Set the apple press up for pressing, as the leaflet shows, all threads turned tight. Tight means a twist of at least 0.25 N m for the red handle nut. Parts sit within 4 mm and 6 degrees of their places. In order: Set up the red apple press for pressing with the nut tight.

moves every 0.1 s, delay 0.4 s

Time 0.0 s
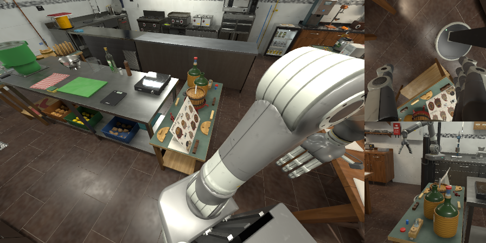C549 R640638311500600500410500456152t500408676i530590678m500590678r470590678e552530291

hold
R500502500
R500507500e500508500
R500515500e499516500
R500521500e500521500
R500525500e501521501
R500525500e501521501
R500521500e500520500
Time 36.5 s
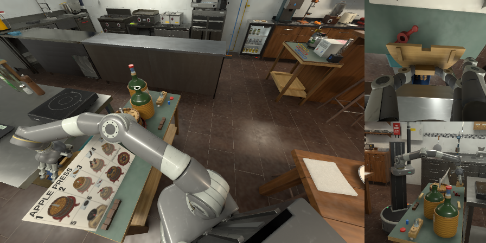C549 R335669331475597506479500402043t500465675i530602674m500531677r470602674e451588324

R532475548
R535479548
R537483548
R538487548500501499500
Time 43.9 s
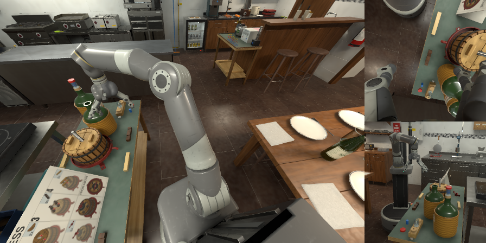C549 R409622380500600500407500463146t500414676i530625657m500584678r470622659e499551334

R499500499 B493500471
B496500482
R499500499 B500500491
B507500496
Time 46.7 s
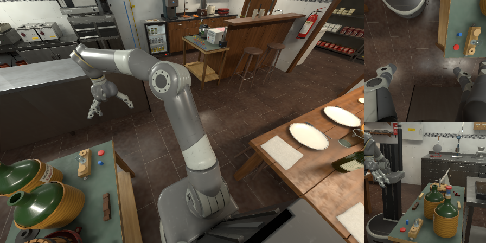C549 R409623380500600500407500463146t500414676i530625657m500584678r470623659e497551334

R499500499500499500500 B503499536
B504499541
B504499547
B505499553
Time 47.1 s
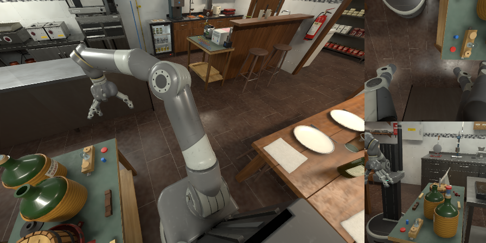C549 R409622380500600500407500463146t500414676i530625657m500584678r470623659e496551334

B506499558
B506499563
R500500500 B506499568
B507499572
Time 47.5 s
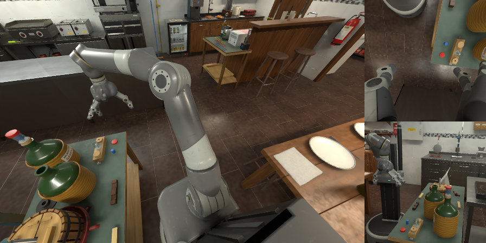C549 R409622380500600500407500462146t500414676i530625657m500584678r470623659e495551334

R499499499 B507499576
B507500579
B508500582
B508500583
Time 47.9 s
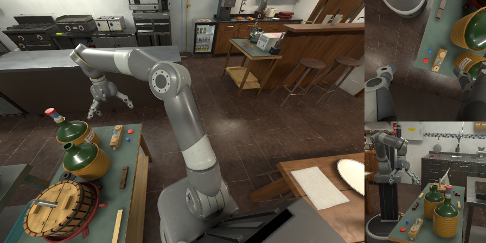C549 R409622380500600500407500462146t500414676i530625657m500584678r470623659e494551334

B508500586
R500500499 B509500587
B509500587
B508500587
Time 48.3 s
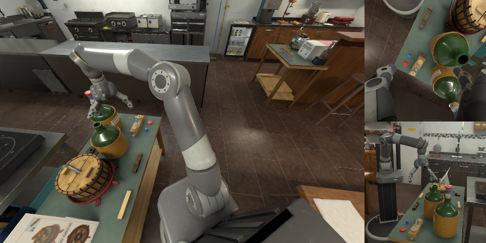C549 R409622379500600500407500462146t500414676i530625657m500584678r470623659e494551333

B508500586
B509499584
B509499583
B508499582
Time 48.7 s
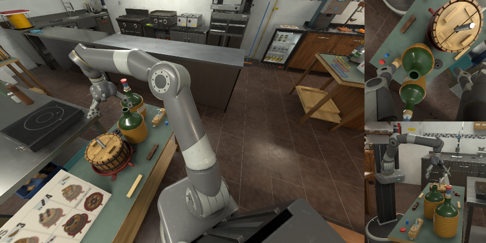C549 R409622379500600500407500462146t500414676i530625657m500584678r470623659e496551334

B507499579
B507499574
R501500501 B507499570
B507499566
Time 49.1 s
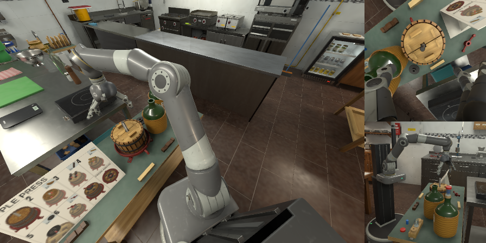C549 R409622379500600500407500462146t500414676i530625657m500584678r470623659e496551334

B507499561
B506499555
R501500501 B505499549
B505499543
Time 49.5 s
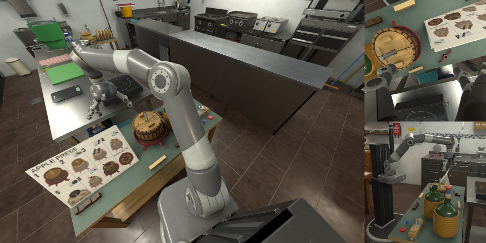C549 R409622379500600500407500462146t500414676i530625657m500584678r470623659e494551333

B504499536
R501500501 B504499530
B503499522
B502499516
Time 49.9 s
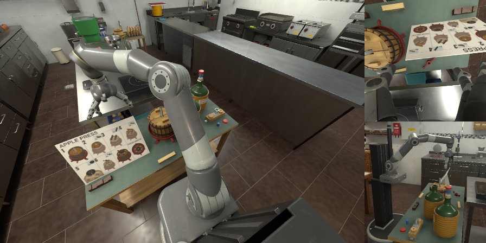C549 R409622380500600500407500462146t500414676i530625657m500584678r470623659e495551334

R501500501 B501499508
hold
hold
hold
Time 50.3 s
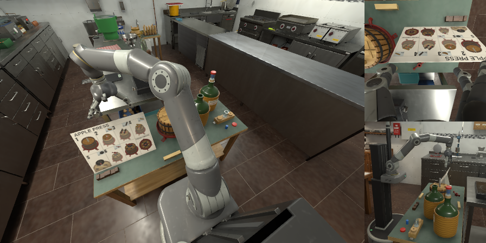C549 R409622380500600500407500462146t500414676i530625657m500584678r470623659e496551334

hold
R499503497 B500500500
R498508492
R495516485
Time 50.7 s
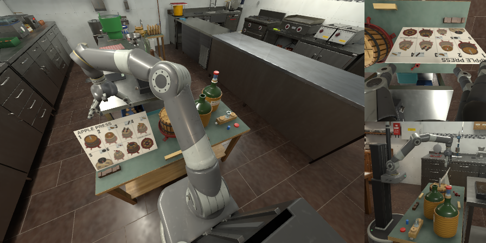C549 R409622380500600500407500462146t500414676i530625657m500584678r470623659e497551334

R492522479
R489530471
R487537465500499500500
R486542462
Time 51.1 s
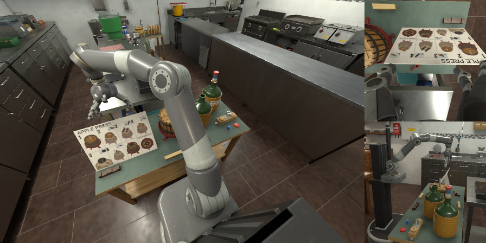C549 R409624378500600500407500462146t500414676i530625657m500584678r470623659e497551334

R485544462500499501500
R484545462e487510504
R484544463500499500500e484513505
R484545463500498500500
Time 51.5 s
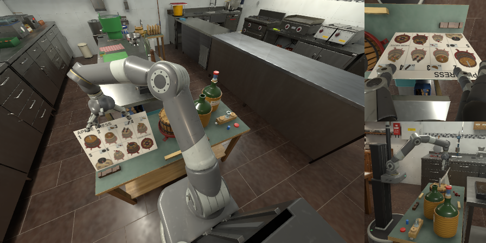C549 R403640364501600500408501462146t500414676i530625657m500584678r470623659e494552333

R485545462
R485545463500499501500
R485545464500499501500
R486542467
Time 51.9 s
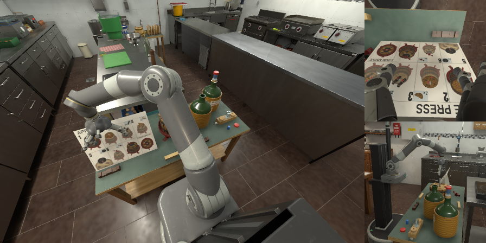C549 R397657350501600500408501461146t500414676i530625657m500584678r470623659e489555334

R488538470500499501500
R491531477
R494524483
R496516489
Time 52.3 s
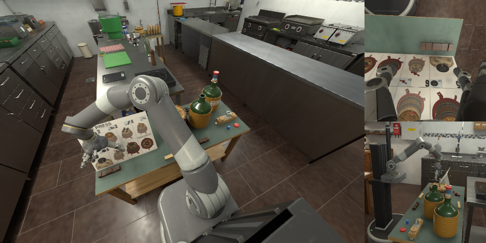C549 R390680331501600500409501459146t500414676i530625657m500584678r470623659e475565333

R498510494e496507503
R499505498
hold
hold
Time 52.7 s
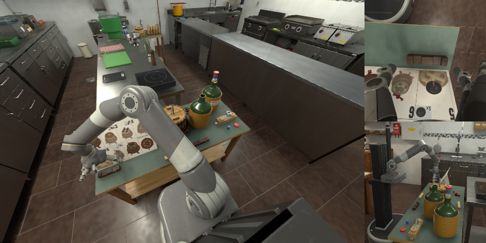C549 R386692323501600500409501459146t500414676i530625657m500584678r470623659e469570332

hold
hold
R500504501
R500509501
